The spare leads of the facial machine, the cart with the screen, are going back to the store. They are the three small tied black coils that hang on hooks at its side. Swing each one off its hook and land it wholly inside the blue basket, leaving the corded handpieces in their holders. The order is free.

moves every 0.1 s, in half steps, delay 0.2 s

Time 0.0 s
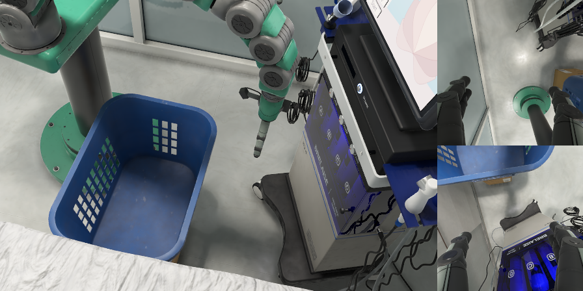C555 R542745433500600500532500595126t500425646i512574647m488574647e492642455 L568744585500600500468500405126t500575645i512426647m488426647e526627590

hold
R506504518498496497500t500506500i500494500m500494500
R517514544497490492500t500512500i500489500m500489500
R528524574495484486500t500511500i500489500m500489500
R534530589494480482500t500509499i500490499m500490499
R534532596494478477500t500507500i500489500m500489500
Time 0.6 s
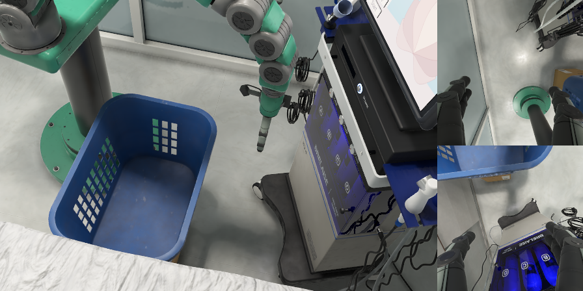C555 R545747441505600498526501597111t500436646i512563647m488563647e492641460 L568744585500600500468500405126t500575645i512426647m488426647e526627590

R532534597495480476500t500506500i500489500m500489500
R532534600499482474500t500506500i500495500m500495500
R533534599499482474500t500506500i500496500m500496500
R529534600500482473500t500507500i500496500m500496500
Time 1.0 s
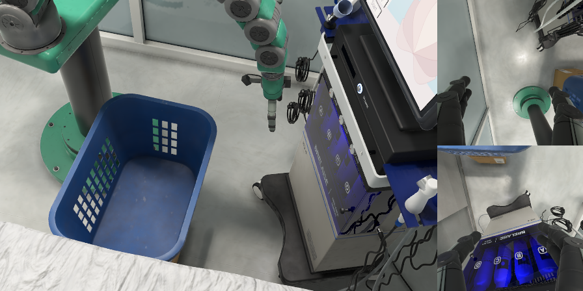C555 R552754461521598496512501599091t500444646i512552647m488552647e493642473 L568744585500600500468500405126t500575645i512426647m488426647e526627590

R529532600502484472500t500501500i500495500m500495500
R526534599502486472500t500513500i500486499m500486499
R527536601501486470500t500501500i500499500m500499500
R525536600502486469500t500507500i500496500m500496500
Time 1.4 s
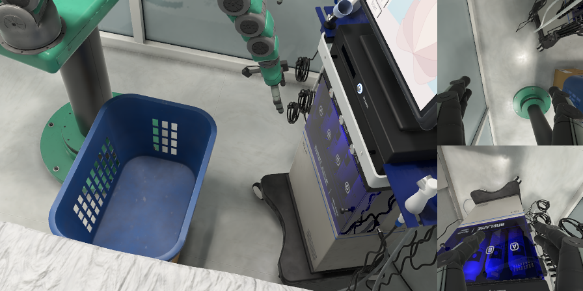C555 R559761482539592499501500600078t500450646i512545647m488545647e494647484 L568744585500600500468500405126t500575645i512426647m488426647e526627590

R523536601505488469500t500497499i500506500m500506500
R523536599505490469500
R523538601504490470500
R525536600502492469500
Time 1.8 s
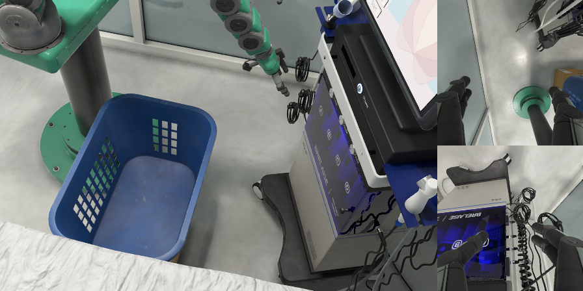C555 R564769503557582505492499600077t500452645i512546647m488546647e495656496 L568744585500600500468500405126t500575645i512426647m488426647e526627590

R525536600502494469500
R525532590502494472500e507566569
R520526574503496476500
R514520547501498484500
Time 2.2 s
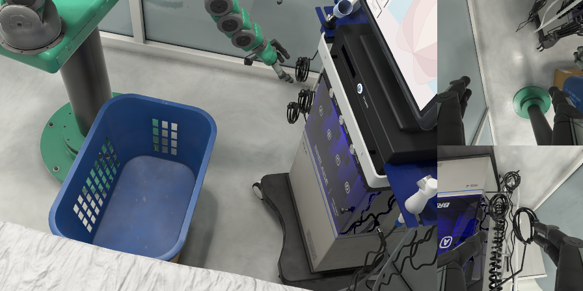C555 R569775521571570509488500599079t500451645i512548646m488548646e497665509 L568744585500600500468500405126t500575645i512426647m488426647e526627590

R505510521
hold
hold
R506502501
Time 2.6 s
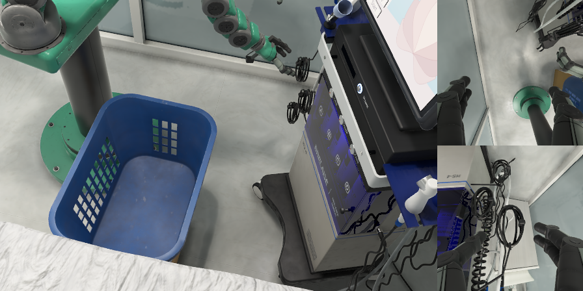C555 R572778530576564510486500599079t500451645i512548646m488548646e497674517 L568744585500600500468500405126t500575645i512426647m488426647e526627590

R522514507
R541526513502500499500
R551534513
R547538511t500504500i500497500m500497500
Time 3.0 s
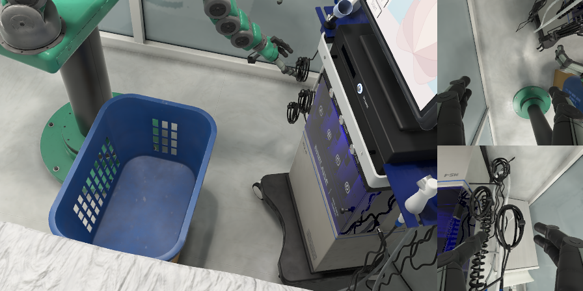C555 R576780531577563511486500599079t500451645i512548646m488548646e499677518 L568744585500600500468500405126t500575645i512426647m488426647e526627590

R540530508t500507500i500495500m500495500
R531522505t500501500i500495500m500495500
R516516501i500495500m500495500
Ri500495500m500495500
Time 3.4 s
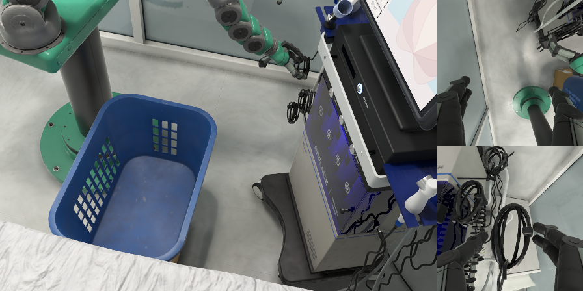C555 R585786533577563511486500599071t500456645i512544646m488544646e503686521 L568744585500600500468500405126t500575645i512426647m488426647e526627590

Ri500495500m500495500
Ri500495500m500495500
Ri500495500m500495500
Ri500495500m500495500
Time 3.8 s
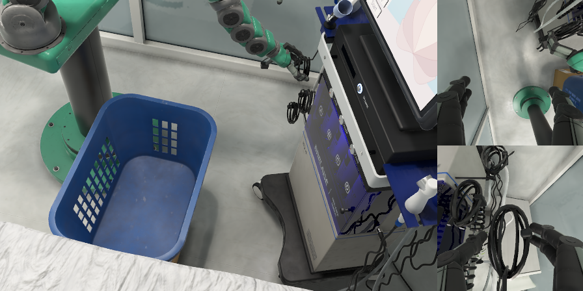C555 R585787533577563511486500599069t500453645i512539646m488539646e504687521 L568744585500600500468500405126t500575645i512426647m488426647e526627590

Ri500495500m500495500
Ri500495500m500495500
R500500500502500499500i500499500m500495500
Ri500501500m500495500
